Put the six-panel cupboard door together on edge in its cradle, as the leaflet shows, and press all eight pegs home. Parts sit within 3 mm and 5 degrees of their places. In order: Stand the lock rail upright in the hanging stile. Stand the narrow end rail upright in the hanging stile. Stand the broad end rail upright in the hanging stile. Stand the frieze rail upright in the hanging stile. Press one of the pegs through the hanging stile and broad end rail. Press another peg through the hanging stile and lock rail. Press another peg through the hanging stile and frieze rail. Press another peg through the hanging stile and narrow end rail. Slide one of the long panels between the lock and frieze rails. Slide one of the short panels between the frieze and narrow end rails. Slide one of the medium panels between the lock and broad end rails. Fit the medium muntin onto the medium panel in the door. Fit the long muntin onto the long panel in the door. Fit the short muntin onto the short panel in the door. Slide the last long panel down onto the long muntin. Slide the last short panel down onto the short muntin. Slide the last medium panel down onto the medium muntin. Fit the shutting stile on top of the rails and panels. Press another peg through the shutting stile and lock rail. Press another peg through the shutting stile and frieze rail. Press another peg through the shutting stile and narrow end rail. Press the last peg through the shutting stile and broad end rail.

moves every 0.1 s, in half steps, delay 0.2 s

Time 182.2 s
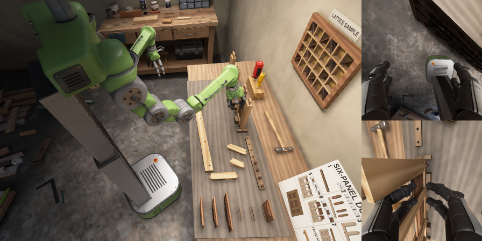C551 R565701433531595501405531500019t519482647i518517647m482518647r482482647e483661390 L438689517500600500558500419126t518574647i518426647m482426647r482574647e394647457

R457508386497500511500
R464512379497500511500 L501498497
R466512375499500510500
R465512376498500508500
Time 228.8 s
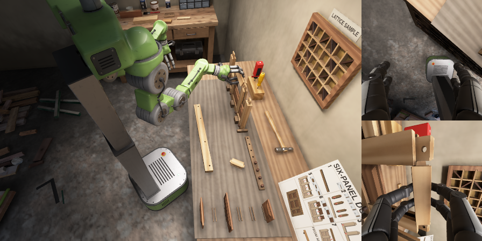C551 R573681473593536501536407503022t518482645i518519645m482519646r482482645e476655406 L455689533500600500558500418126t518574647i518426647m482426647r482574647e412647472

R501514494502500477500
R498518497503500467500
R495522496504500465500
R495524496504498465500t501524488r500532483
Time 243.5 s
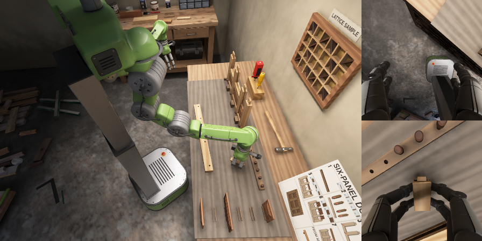C551 R557731359501600500453500412023t518481646i518520646m482520646r482481645e481662374 L456688532500600500558500418126t518574647i518426647m482426647r482574647e412647472

R535410556508532483500t500516494i500476490m500477491r500522491
R538408561511536479500t500517493i500475489m500476490r500524490
R539410565511538476500t500518492i500474488m500475489r500525489
R535414568513538475500t500519492i500473488m500473488r500526489
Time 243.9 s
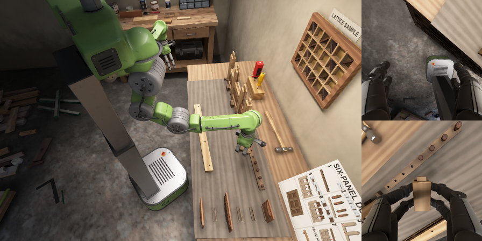C551 R564712369512599503438510422023t518481646i518520646m482519645r482481645e481659375 L456688532500600500558500418126t518574647i518426647m482426647r482574647e412647472

R536414569514538473500t500520491i500472487m500472487r500527488
R536414572515538472500i500470486m500471486r500528487
R534416573514538470500t500521490i500469485m500470485r500529486
R531418575513538468500t500522490i500468484m500469484r500530485
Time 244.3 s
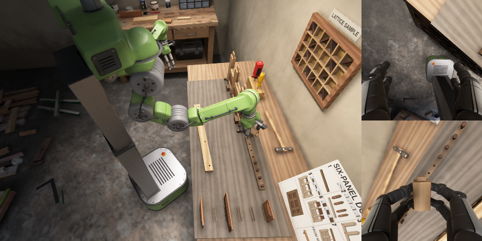C551 R574693385533594505422530445022t518481645i518519645m482519645r482482645e480658378 L456688532500600500558500418126t518574647i518426647m482426647r482574647e412647472

R527420580514536465500t500523490i500467484m500468484r500531485
R520424584514534463500t500523489i500466483m500467483r500532484
R511430590513532461500t500524489i500465482m500466482r500533483
R497444594513528457500t500525488i500464481m500465481r500534482
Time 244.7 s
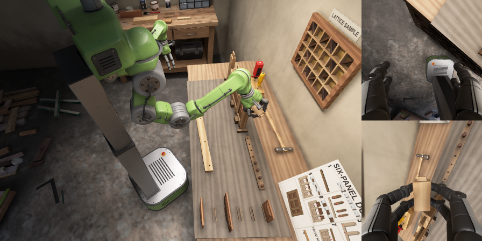C551 R581675402556583502421554472022t518481645i518519645m482519645r482482645e480659383 L456688532500600500558500418126t518574647i518426647m482426647r482574647e412647472

R481464597514522451500
R468492591513514449500
R459520578512504452500
R461536555512496462500
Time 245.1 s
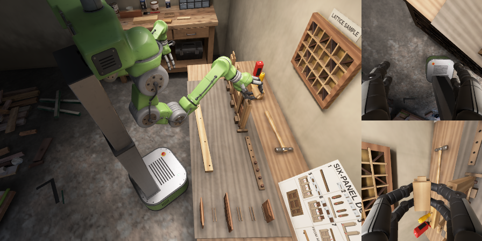C551 R580664423580560495440580492022t518482645i518519645m482519645r482482645e475663388 L456689533500600500558500418126t518574647i518426647m482426647r482574647e412647472

R474538530508492476500
R489528512506494487500
R498514504
hold
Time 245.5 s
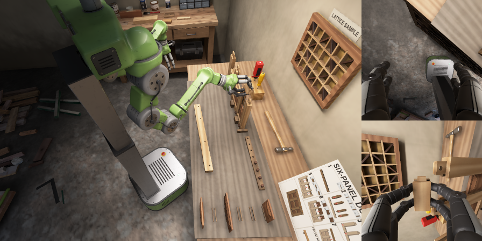C551 R574669434592540500460592497022t518482645i518519645m482519645r482482645e464670383 L455688533500600500558500418126t518574647i518426647m482426647r482574647e412647472

hold
hold
R497508495
R496520490
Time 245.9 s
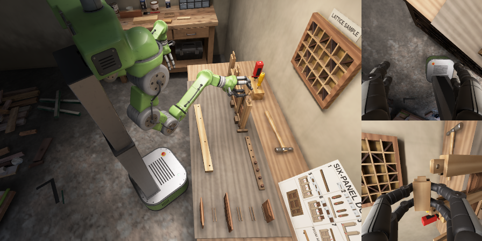C551 R574671435593538502462593498022t518482645i518519645m482519645r482482645e463671382 L456689533500600500558500418126t518574647i518426647m482426647r482574647e412647472

R497526492500502500500
R498528497
R499526498
R499522498
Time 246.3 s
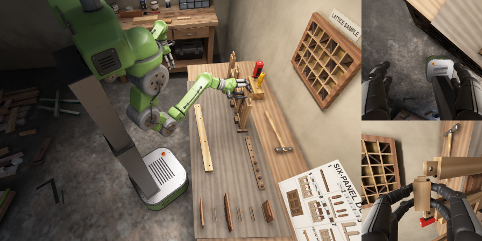C551 R574676434593538501462593499022t518482645i518519645m482519645r482482645e462672381 L455688532500600500558500418126t518574647i518426647m482426647r482574647e412647472

R499518498
R499512498
R499506498
R499508498
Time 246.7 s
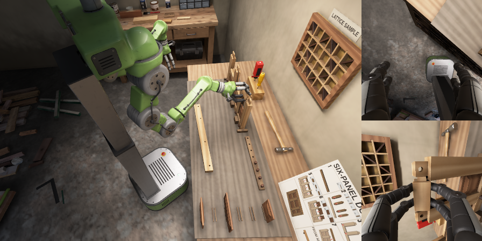C551 R574680434593538501462593499022t518481645i518519645m482519645r482482645e462672381 L456689533500600500558500418126t518574647i518426647m482426647r482574647e412647472

R503508498
R508508497
R510510496501500494500
R507512496501500487500
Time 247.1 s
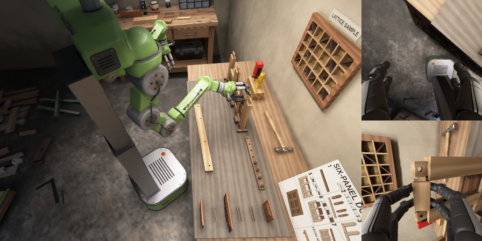C551 R574680434593537501463593498022t518481645i518519645m482519645r482482645e462673381 L455688533500600500558500418126t518574647i518426647m482426647r482574647e412647472

R500516496501500478500
R495520496502500470500i500466483
R496518498503500463500
R494514499501500464500
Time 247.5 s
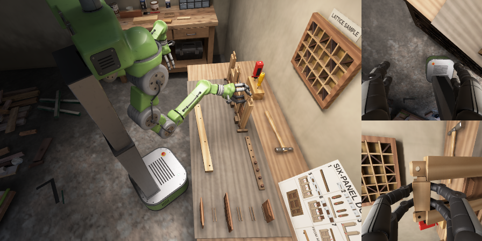C551 R575682434597526500474597498022t518481645i518519645m482519645r482481645e461674380 L455689533500600500558500418126t518574647i518426647m482426647r482574647e412647473

R490514499501498471500
R490514499500498481500
R494510499
R499502498501500497500
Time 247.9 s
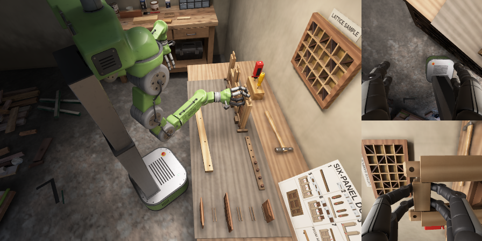C551 R574685434600503501497600499022t518481645i518519645m482519645r482482645e459677377 L456688532500600500558500418126t518574647i518426647m482426647r482574647e412647472

hold
hold
R499518498
R498540497
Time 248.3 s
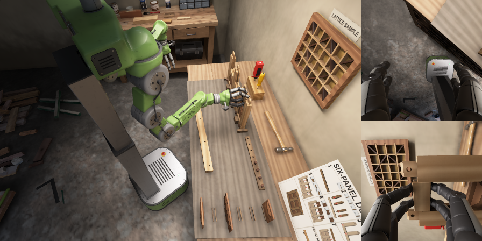C551 R574686434600500501500600499022t518481645i518519645m482519645r482482645e458677377 L455688533500600500558500418126t518574647i518426647m482426647r482574647e412647472

R498556497
R499562498
R499548498
R497526499t500519492i500473488m500472487r500527488
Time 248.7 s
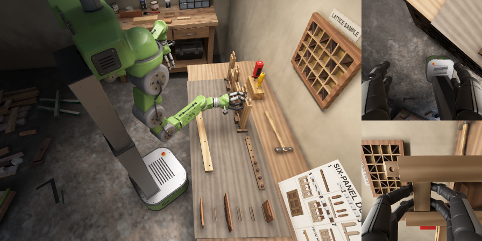C551 R574694434600500501500600499022t518481645i518519645m482519645r482482645e459678378 L455688532500600500558500418126t518574647i518426647m482426647r482574647e412647472

R497510499t500507498i500490497m500490497r500510497
R499502498t500499500i500501500m500501500r500499500
Rt500499500i500501500m500501500
Rt500498500i500501500m500501500r500498500
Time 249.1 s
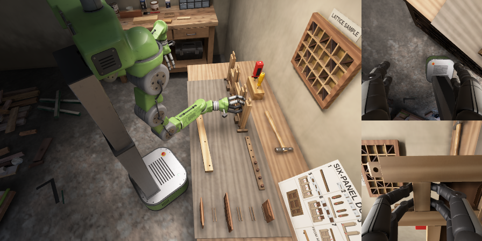C551 R574701434600500501500600499023t518480646i518520646m482520646r482481646e460679379 L456689533500600500558500418126t518574647i518426647m482426647r482574647e412647472

Rt500498500i500501500m500501500r500498500
hold
Ri500501500m500501500
R499498498501500502500
R496498498501500513500
R493498497500502526500
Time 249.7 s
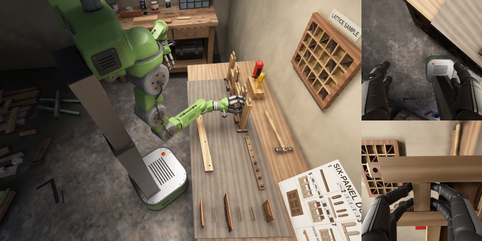C551 R574701434600501501499600499030t518477646i518523646m482523646r482478646e460679379 L456689533500600500558500418126t518574647i518426647m482426647r482574647e412647472

R490496499500500531500
R490496499500500531500
R494500499500500526500m500499499
R494506499499500522500t500501499i500499499
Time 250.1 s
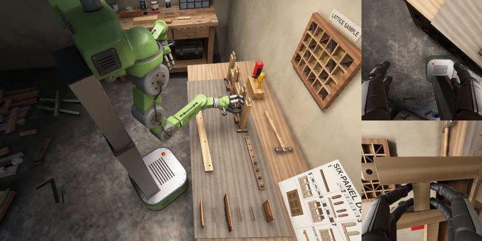C551 R573701434599516501484599499031t518477646i518524646m482524646r482477646e459677378 L456688532500600500558500418126t518574647i518426647m482426647r482574647e412647472

R497514499
R497520499r500502499
R497522499501500502500m500498499
R497518499t500502499i500498499
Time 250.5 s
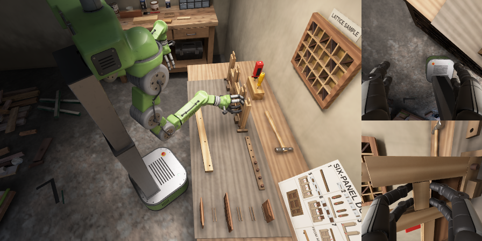C551 R572703434595531501469595499031t518477646i518524646m482524646r482476646e459676378 L455688532500600500558500418126t518574647i518426647m482426647r482574647e412647472

R498514497t500502500i500498500
R498510497
R499506498i500498500m500498500r500503499
Rt500503500i500498500
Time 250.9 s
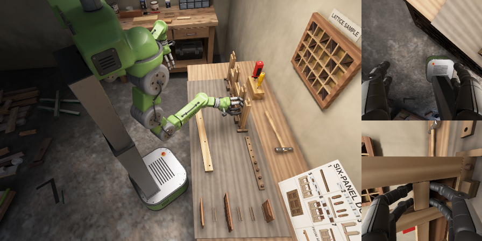C551 R572708434595532501468595499031t518477645i518523645m482523645r482476646e459677378 L456688532500600500558500418126t518574647i518426647m482426647r482574647e412647472

Rm500498500r500504499
Rr500505499
R497500499t500501499i500501500m500501500r500502500
R494498499t500498499i500504500m500504500r500499500
R489496497t500497500i500506500m500506501r500498500
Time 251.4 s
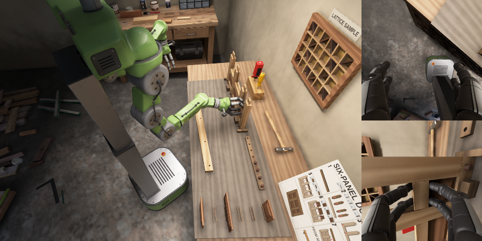C551 R572708434595532501468595499031t518476646i518523646m482523645r482476646e459677378 L455688532500600500558500418126t518574647i518426647m482426647r482574647e412647472

R477494493498500504500t500496500r500497500
R464492485495504508500t500501501i500498501m500499501r500502501
R461494468491510515500t500503501i500493501m500496501r500504501
R465496451483518525500t500505500i500491500
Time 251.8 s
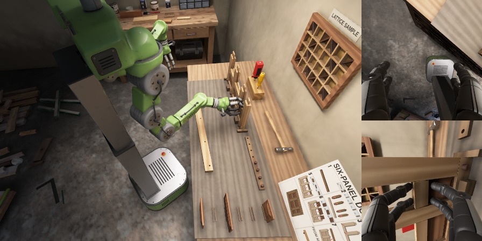C551 R569708433594533501467594498038t518473646i518528646m482527646r482474646e458677377 L456689533500600500558500418126t518574647i518426647m482426647r482574647e412647472

R475502431475524539500t500505500i500495500m500495500r500505500
R486504414471528549500t500505500i500496500m500494500r500505500
R492506404471530551500t500504499i500493498m500492498r500508498
R491506395472530553500t500515495i500477491m500477491r500523491
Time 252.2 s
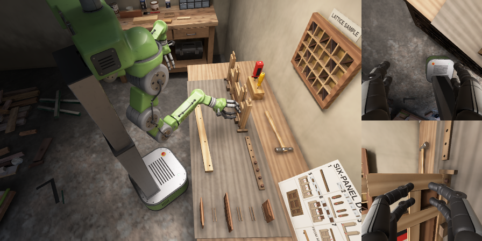C551 R562708423586549485449586492027t518478646i518521647m482523647r482478647e456675375 L455688532500600500558500418126t518574647i518426647m482426647r482574647e412647472

R490506386475530554500t500503499i500495498m500495498r500505498
R488506380478528552500t500497501i500506502m500505502r500494502
R485504377485524547500t500493503
R483502376489522542500i500508503
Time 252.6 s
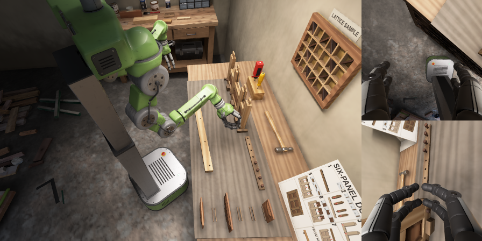C551 R559710399556571457419558491001t518489644i518506642m482508642r482493642e462672380 L456689533500600500558500418126t518574647i518426647m482426647r482574647e412647472

R482502374493520538500
R480502373500518533500
R476500376506514529500
R474498375510510524500
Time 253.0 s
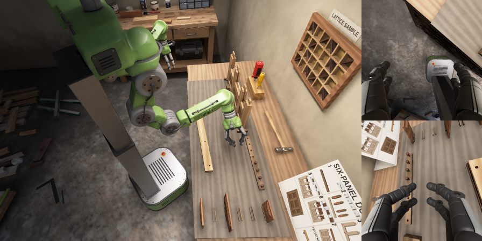C551 R555712372523580445404529501020t518482646i518518646m482518646r482482646e468668381 L456688532500600500558500418126t518574647i518426647m482426647r482574647e412647472

R470496373516506521500
R468494374521504518500
R465492373526500512500
R464492374530496507500
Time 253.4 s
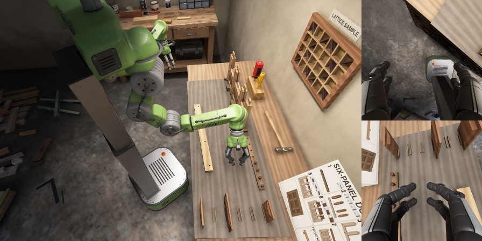C551 R550712349505586450401511509021t518482647i518518647m482518646r482481646e470666378 L456688532500600500558500418126t518574647i518426647m482426647r482574647e412647472

R462492375535492504500
R460490376540488501500
R459492382538488500500
R461494392531488497500
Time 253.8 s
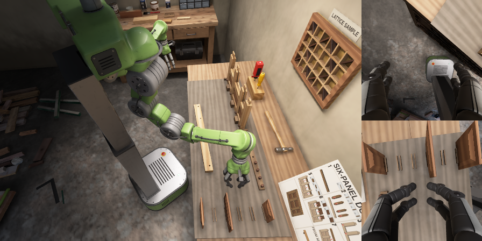C551 R541711319498597474400500508021t518482647i518518647m482518646r482481646e475663370 L456688532500600500558500418126t518574647i518426647m482426647r482574647e412647472

R471496419519492497500
R480498449509496499500
R488500477
R495498496500500500500
